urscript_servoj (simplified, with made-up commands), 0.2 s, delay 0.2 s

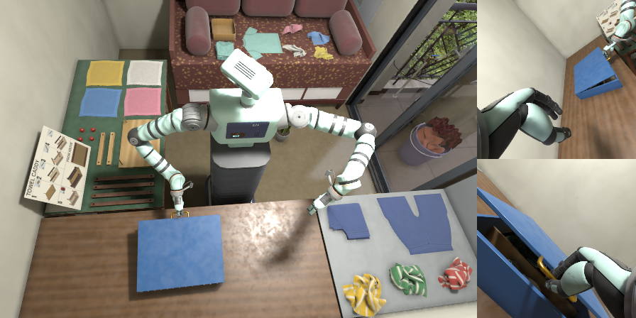R joints -3 67 -55 112 -30 -49 122, 313 -337 151, 35 0 -94, 94 -1 35, 0, tips 14 32 104, 19 38 104, 4 37 103. L joints 55 86 -43 113 127 -65 0, 429 251 511, 5 -7 -100, -56 82 -9, 25, tips 12 -20 105, 18 -58 105, 3 -58 105. Torso joints 450. Base. Camera 709 -197 1580, -44 13 -89, 10 99 9
right: servoj([-0.0610, 1.1665, -0.9662, 1.9494, -0.5261, -0.8568, 2.1345])
right: rq_move(255)
right: set_thumb([0.014, 0.032, 0.104])
right: set_index([0.019, 0.038, 0.104])
right: set_middle([0.004, 0.037, 0.103])
left: servoj([0.9549, 1.4970, -0.7550, 1.9703, 2.2118, -1.1344, -0.0041])
left: rq_move(176)
left: set_thumb([0.012, -0.020, 0.105])
left: set_index([0.018, -0.058, 0.105])
left: set_middle([0.003, -0.058, 0.105])
set_torso([0.450])
set_base([0.000, 0.000, 0.0000])

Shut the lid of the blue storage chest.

right: servoj([-0.0948, 1.0795, -0.9545, 1.8463, -0.6842, -0.8413, 2.2080])
right: set_thumb([0.018, 0.048, 0.097])
right: set_index([0.016, 0.031, 0.101])
left: servoj([0.9547, 1.4964, -0.7552, 1.9690, 2.2121, -1.1347, -0.0050])
left: rq_move(175)
left: set_thumb([0.013, -0.020, 0.104])
left: set_index([0.018, -0.059, 0.105])
left: set_middle([0.003, -0.058, 0.106])
set_base([0.000, 0.000, 0.0002])
